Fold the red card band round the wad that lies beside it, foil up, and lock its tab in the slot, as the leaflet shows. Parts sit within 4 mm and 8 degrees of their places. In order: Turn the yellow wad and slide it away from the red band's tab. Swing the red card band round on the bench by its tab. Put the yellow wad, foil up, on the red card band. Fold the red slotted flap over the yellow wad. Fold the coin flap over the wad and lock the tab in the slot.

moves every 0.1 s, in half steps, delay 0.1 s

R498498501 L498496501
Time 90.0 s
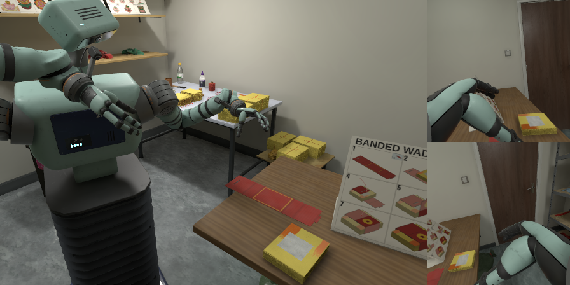C525 R455552391574560530534505406081t513490603i518589604m503590605e363514350 L532589464499562422415541533081t513510603i518411604m503411605e459608539

Rt500499500i500502500
Rt500493497i500508496m500505498
R496496501t499487493i500515491m500512493
Rt500483489i500518488m500516490
Rt499486489i500515489m500515489
Rt499491492i500511491m500511492
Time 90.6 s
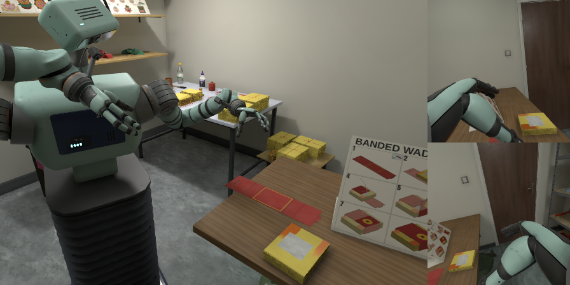C525 R455552391574560530534505406081t512478597i518600599m503600599e363514350 L532589464499562422415541533081t513510603i518411604m503411605e459608539

Ri500508492m500506495
Rt500498498i500506494
Rt502499499i500504495
Ri500503495 B500500501
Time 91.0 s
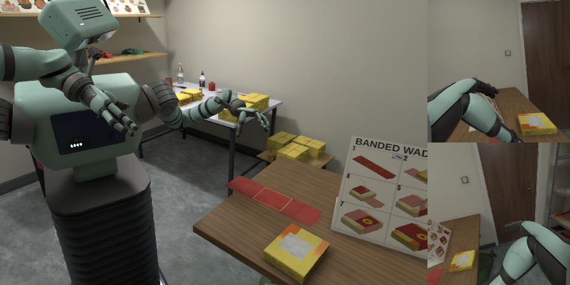C525 R455552391574560530534505406081t511469590i517609593m503611591e363514350 L532589464499562422415541533081t513510603i518411604m503411605e459608539

Ri501503496 B501503507
B503507517
Ri500499500 B504512529
B506516540
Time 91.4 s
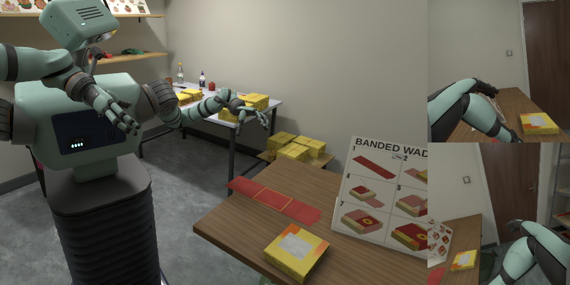C525 R457552393573560532536505407081t513469589i518612589m503611591e367514349 L533589467501562422414541531081t513510603i518411604m503411605e458608541

B507520550
B508524558
B509527565
B509529571
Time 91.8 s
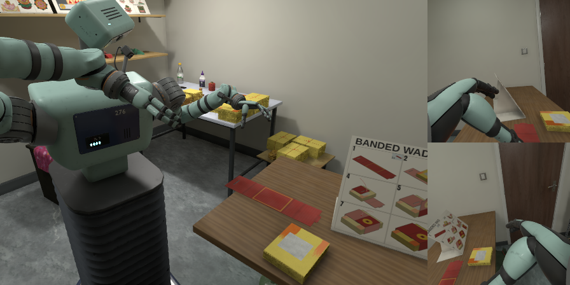C525 R476552405568560542550505413081t513469589i518611590m503611591e392514348 L539589489513562423411541518081t513510603i518411604m503411605e454608551

B509531575
B510532576
L498498501 B510531576
B510530575
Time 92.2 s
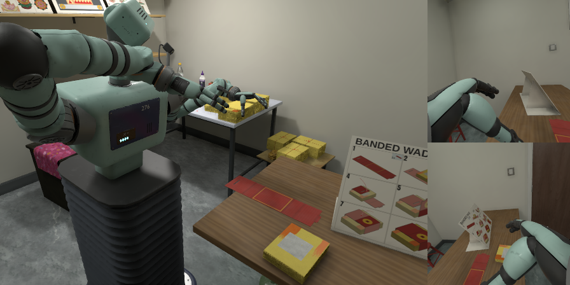C525 R499552428556560556568505427081t513469589i518611590m503611591e430514354 L542589525530562427409541498081t513510603i518411604m503411605e445608566

B509529571
B508527565
B508524558
B507520550
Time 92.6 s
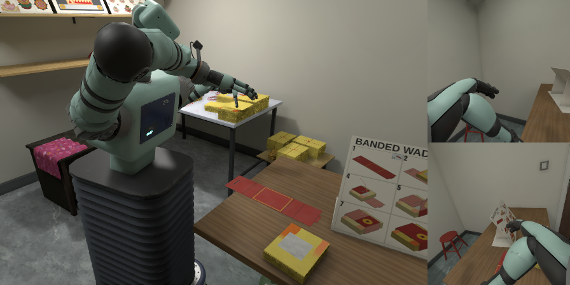C525 R516552455543560567582505443081t513469589i518611590m503611591e465514368 L537589559545562436411541478081t513510603i518411604m503411605e433608577

B506516540
B504512529
B503507518
hold
